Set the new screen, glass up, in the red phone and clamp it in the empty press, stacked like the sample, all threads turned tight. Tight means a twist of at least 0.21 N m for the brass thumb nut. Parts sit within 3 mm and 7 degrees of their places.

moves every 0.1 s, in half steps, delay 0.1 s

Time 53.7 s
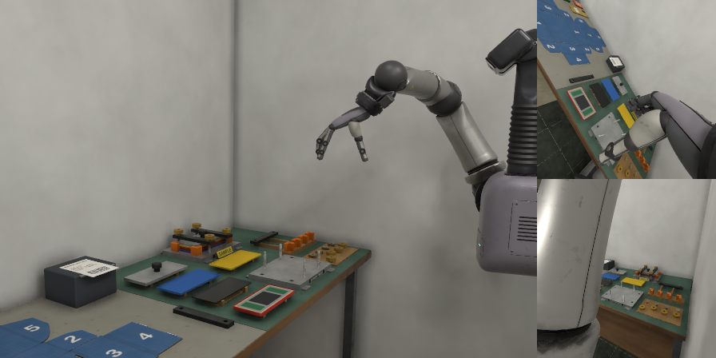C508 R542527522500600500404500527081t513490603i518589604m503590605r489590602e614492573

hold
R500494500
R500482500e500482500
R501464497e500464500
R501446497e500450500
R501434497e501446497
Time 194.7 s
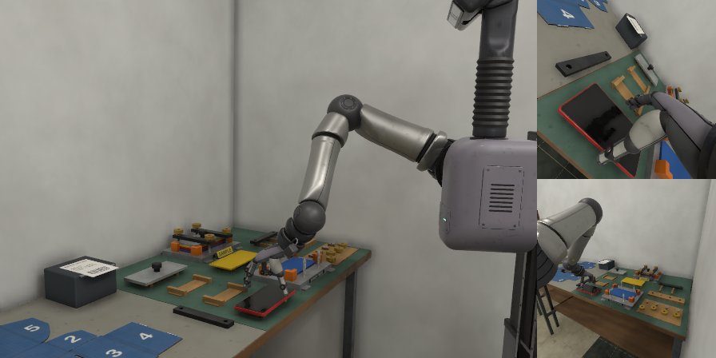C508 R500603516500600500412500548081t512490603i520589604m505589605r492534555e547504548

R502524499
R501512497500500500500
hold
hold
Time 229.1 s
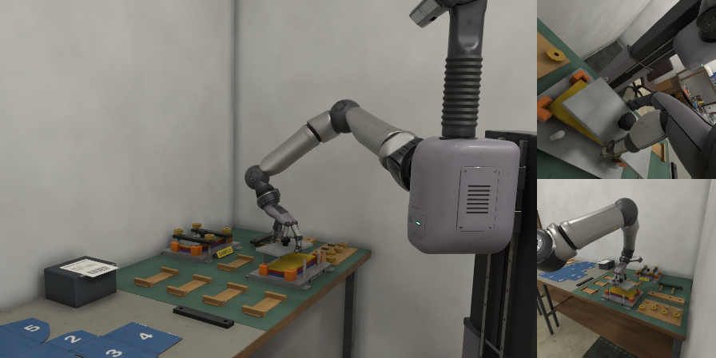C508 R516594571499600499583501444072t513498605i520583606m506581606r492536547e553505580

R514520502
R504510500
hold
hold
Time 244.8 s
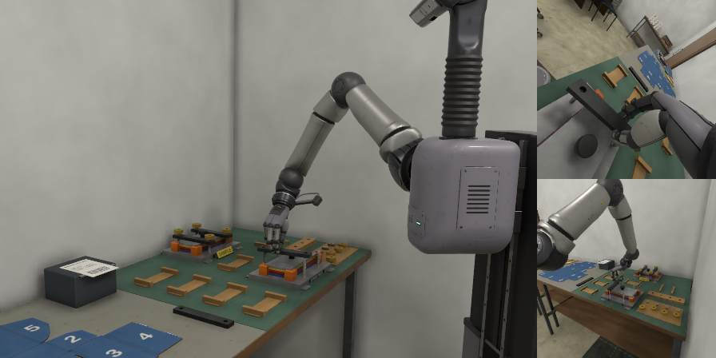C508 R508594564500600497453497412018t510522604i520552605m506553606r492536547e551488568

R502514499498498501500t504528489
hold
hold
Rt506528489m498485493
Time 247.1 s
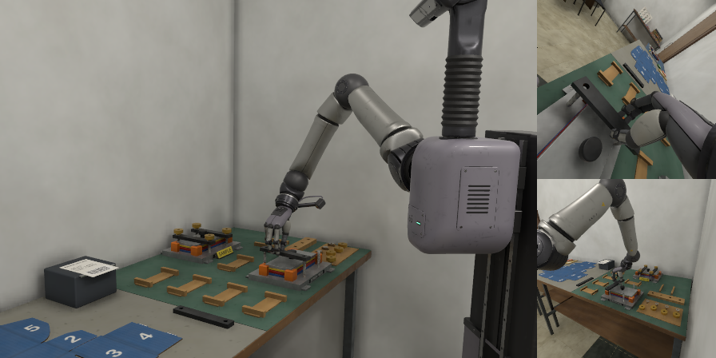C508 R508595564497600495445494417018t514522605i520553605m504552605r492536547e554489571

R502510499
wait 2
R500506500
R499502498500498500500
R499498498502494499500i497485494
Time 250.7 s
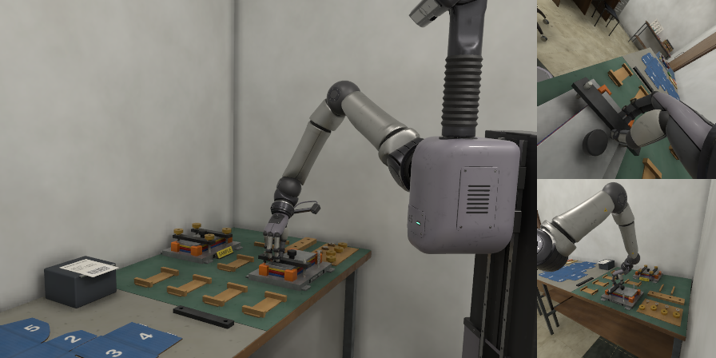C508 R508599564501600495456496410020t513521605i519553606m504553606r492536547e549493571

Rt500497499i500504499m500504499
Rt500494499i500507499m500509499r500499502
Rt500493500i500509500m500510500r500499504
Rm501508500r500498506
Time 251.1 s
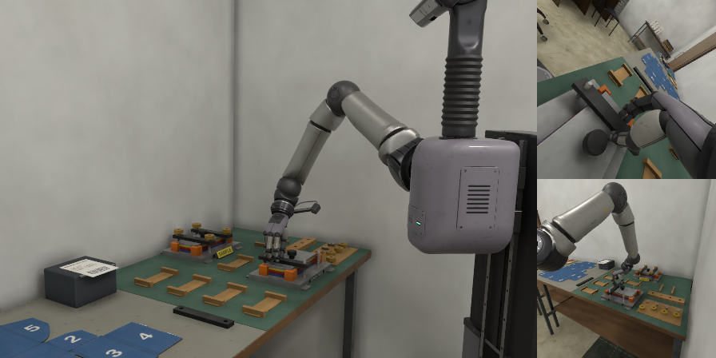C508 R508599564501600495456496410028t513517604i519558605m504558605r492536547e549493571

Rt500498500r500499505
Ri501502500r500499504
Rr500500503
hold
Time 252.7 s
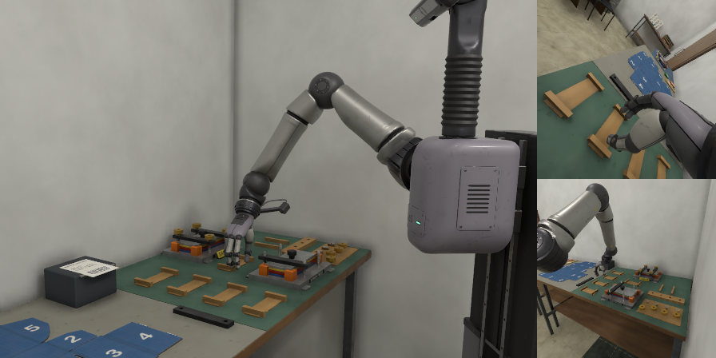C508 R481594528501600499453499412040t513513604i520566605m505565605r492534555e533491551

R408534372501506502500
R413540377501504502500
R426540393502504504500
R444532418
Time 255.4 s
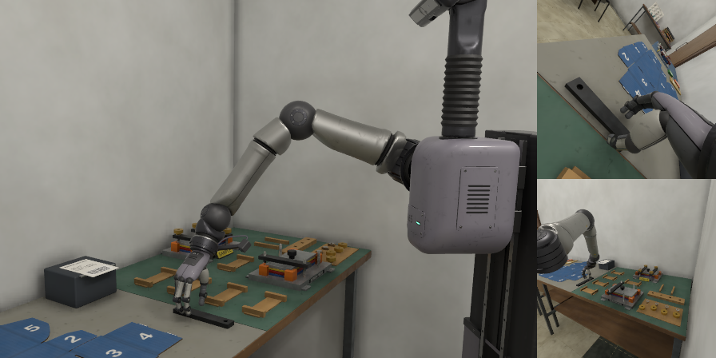C508 R461608501500600500450500414040t513513604i520566605m505565605r492534555e518507532

R502512499
hold
hold
hold
hold
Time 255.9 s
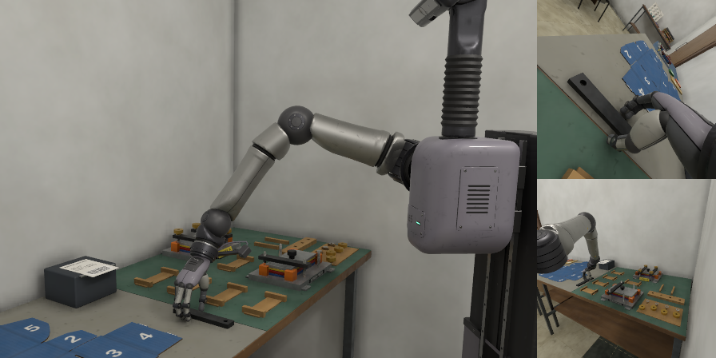C508 R461611501500600500450499414040t513513604i520566605m505565605r492534555e517510533

Rt500504500i500496500m500496500
Rt500505500i500495500m500495500
Ri500495500
Rt500504500i500495500m500495500
Rt500504500i500495500m500495500
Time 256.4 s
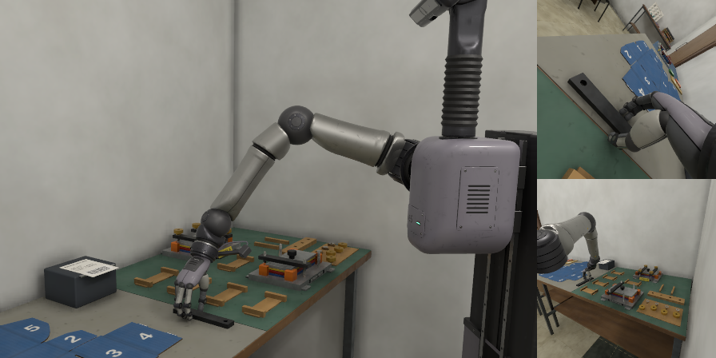C508 R461611501500600500450500414032t513516604i520561605m505561605r492534555e517510533

Ri500495500m500495500
Rt500504500i500495500m500495500
Rt500504500i500495500m500495500
Rt500505500i500495500m500495500
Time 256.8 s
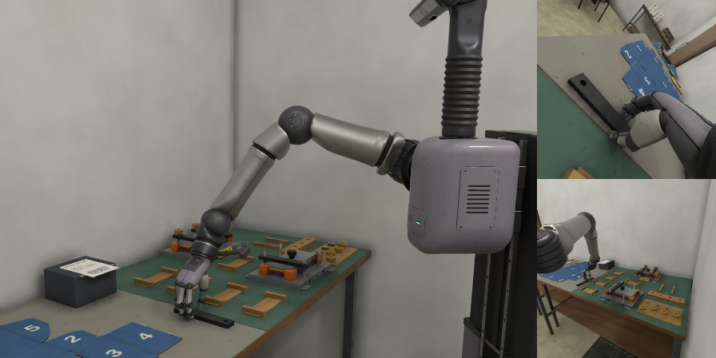C508 R461611501500600500450500414024t513519605i520555605m505555605r492534555e517510533

Rt500501500i500494500m500495500
R501500497t500507499i499497499m500498499
Rt501518495i498493497m500494496r500500498
Rt502529490i498489495m499490494
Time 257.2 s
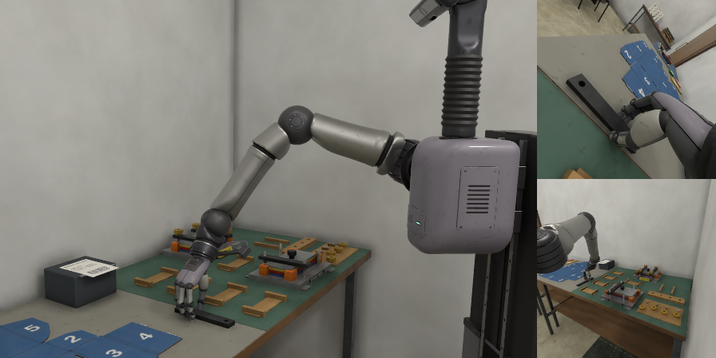C508 R461611501500600500450500414020t513519605i520552605m505552605r492534555e517510533

Rt503530489i498488495m499489494r500500497
Ri498486495m499487494
Rr500500498
Rr500500498
Rr500500498
hold
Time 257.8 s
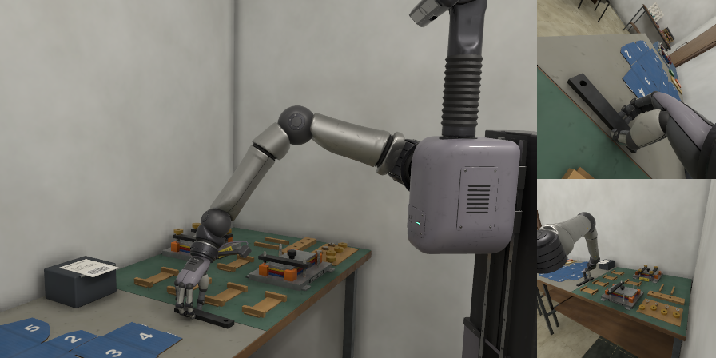C508 R461611501500600500450500414018t513521604i520552605m504552605r492534551e517510533

Rr500500498
hold
R501494497
R502486499m500488495r500501498
R508472508
R519456522e519456513
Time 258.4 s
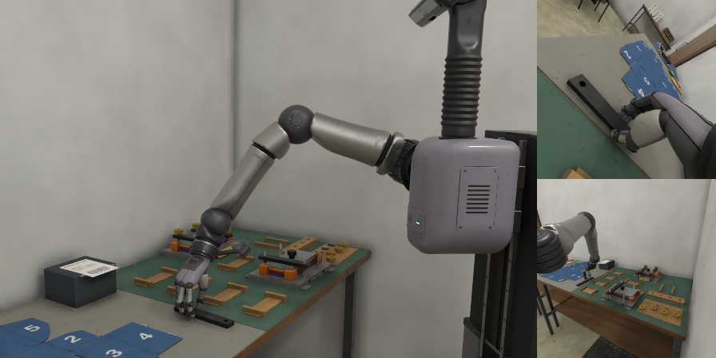C508 R461610501500600500450500414018t513521604i520552605m505552605r492534548e517510533

R535446550e530442533
R557446580r500501500
R573450605
R584454620
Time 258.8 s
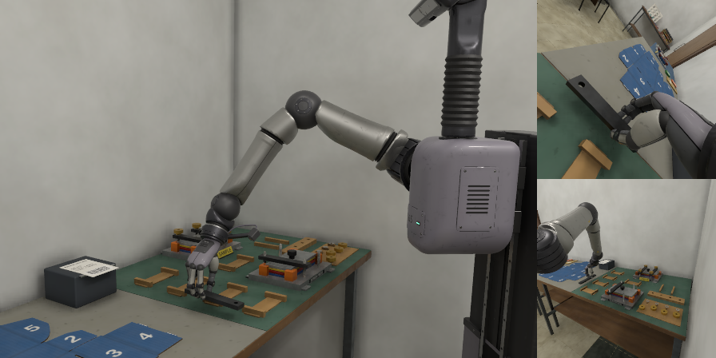C508 R469601513499600500450499414018t513521604i520552605m505552605r492535547e524499542

R587458628
R589460627e572452573
R590464629e573458562
R591470630e573466555
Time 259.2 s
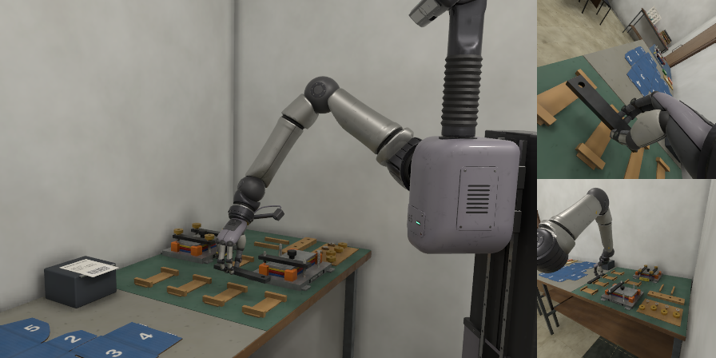C508 R484594535499600499450499414018t513521604i520552605m505552605r492536547e536490556

R591476632e569476552
R591482632500498500500e565484548
R592488634e558492547
R592494634e552500543
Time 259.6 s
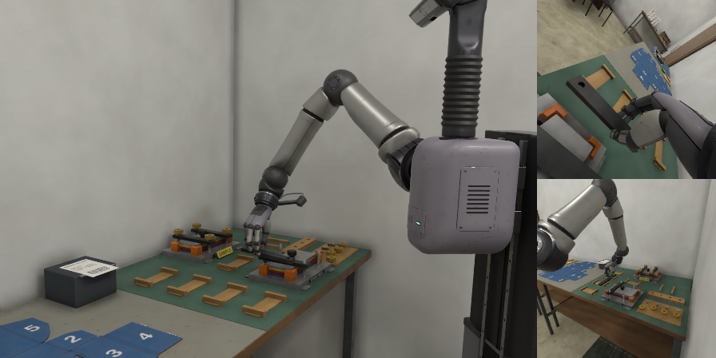C508 R499591557498600499450498413018t513521604i520552605m505552605r492536547e548487565

R589500631
R584504625
R570506604
R551508576
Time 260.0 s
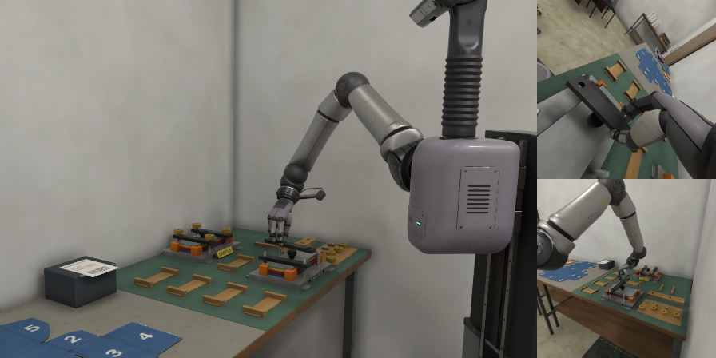C508 R512591576498600499450498413018t513521604i520552605m505552605r492536547e554488570

R533506545
hold
hold
R500498500
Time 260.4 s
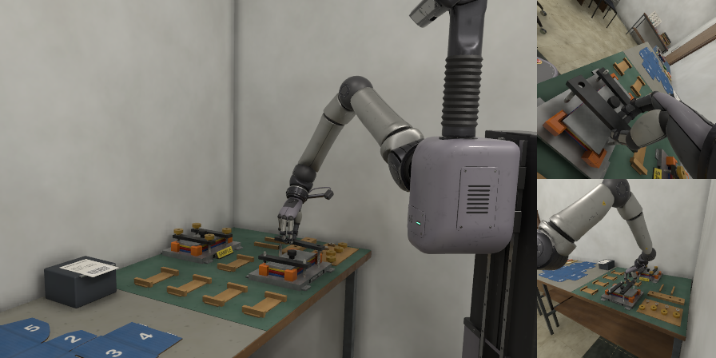C508 R517592584499600499450499413018t513521604i520552605m505552605r492536547e557490574

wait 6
R498498496
hold
hold
hold
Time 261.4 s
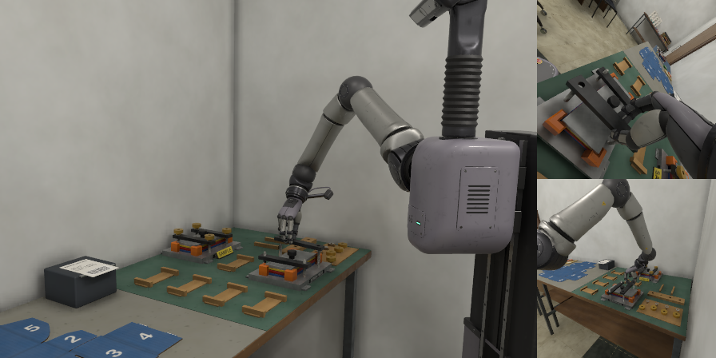C508 R517592584499600499450499413018t513521604i520552605m505552605r492536547e557490574

hold
R502502499497500497500
R502506499494498496500
R503512501493498494500
R503516501493498494500
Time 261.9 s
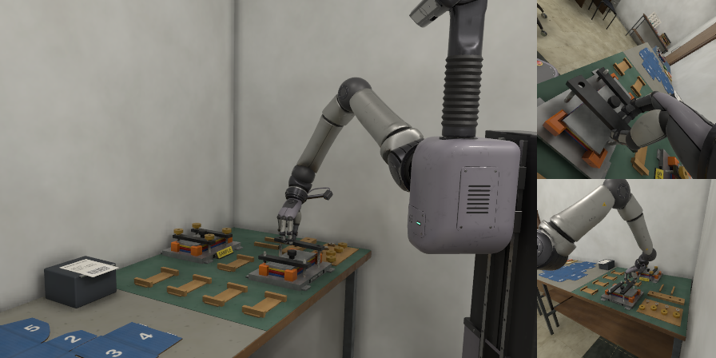C508 R517593584500600497451498413018t513521604i520552605m505552605r492536547e557491574

R502516499
R501512497
R501506497
hold
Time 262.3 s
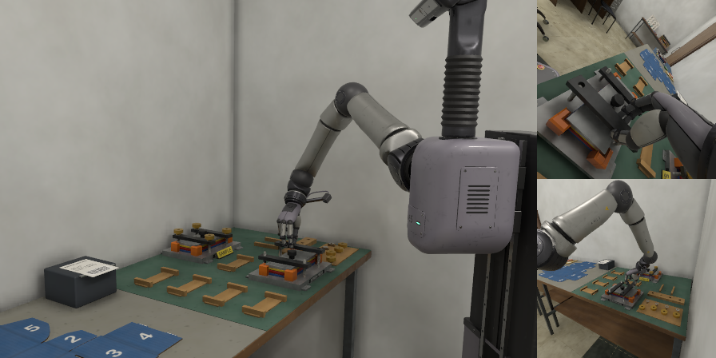C508 R517596584502600495451496413018t513521604i520552605m505552605r492536547e555494576

hold
hold
R501504497
R501510497
R499516498
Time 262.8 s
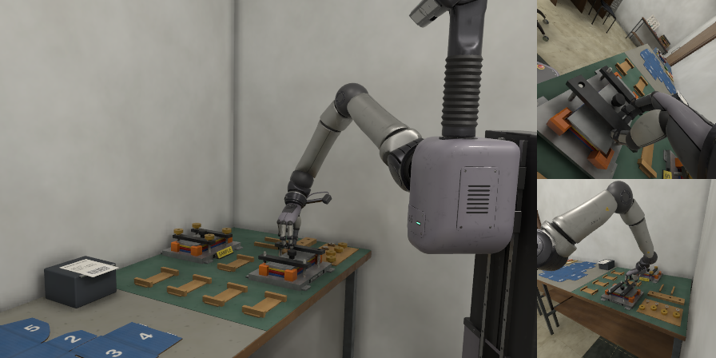C508 R517597584502600495451496413018t513521604i520552605m505552605r492536547e555495576

R499516498
R499512498
hold
hold
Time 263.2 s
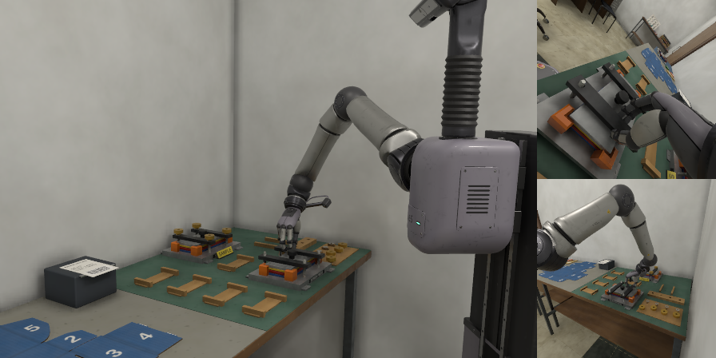C508 R517599584502600495451497413018t513521604i520552605m505552605r492536547e555497577

hold
Rt502522493i498489496m500490496
Rt501508499i499496499m500497499
Rt500499500i500501500m500501500
Rt500498500i500502500m499502500
Rt500497500i500503500m500503500
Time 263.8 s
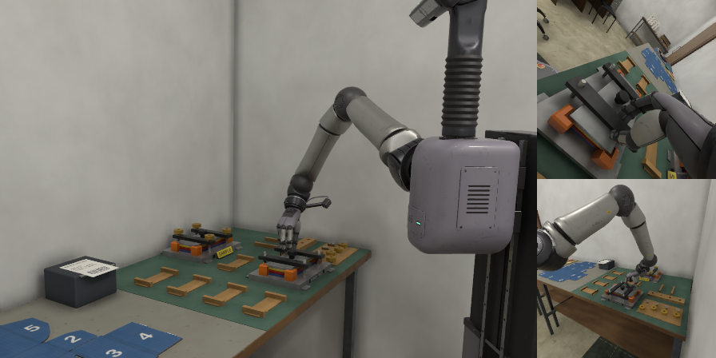C508 R517599584502600495451497413021t513520605i520553606m505553605r492536547e555497577

Rt500496500i500504500m500504500
Rt500494500i500508500m500508500r500499504
Rt500496500r500498505
Rt500499500r500498505
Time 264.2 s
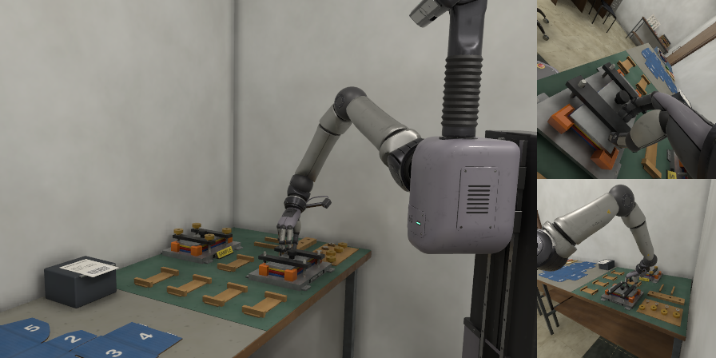C508 R517599584502600495451497413032t513515605i520560606m505560605r492535549e555497577

Rt500502500r500499504
Rr500500503
hold
R501494497
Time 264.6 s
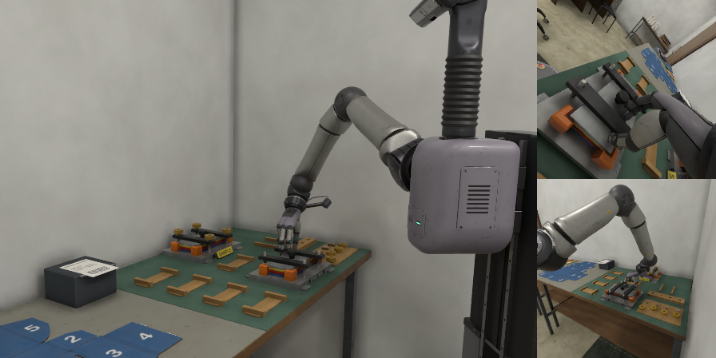C508 R517599584502600495451497413034t513516605i520563606m505562605r492534555e555497577

R501484497r500500501
R501470497e496482486
R499460498
R499458498
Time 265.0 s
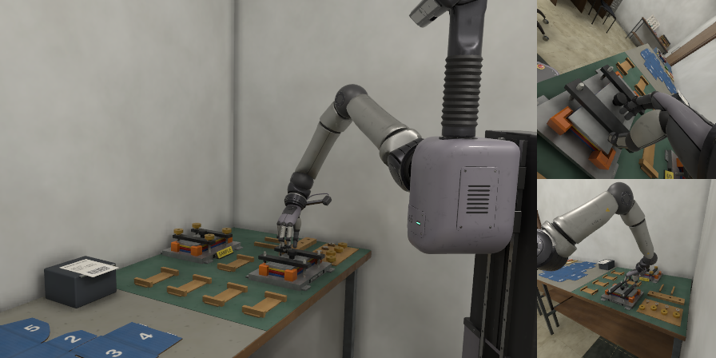C508 R517597584502600495451496413034t513516605i520563606m505562605r492534555e555495576

R501470497
R502484499
hold
hold
